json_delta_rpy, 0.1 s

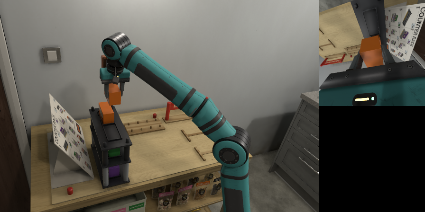R 519 501 447, 18 2 -98, -12 99 0, 50. Camera -411 613 985, 80 -28 -53, -26 -96 10

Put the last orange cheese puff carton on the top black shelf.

{"arm": {"position": {"x": -10.4, "y": 1.1, "z": -19.9}, "grip": 0.44}}
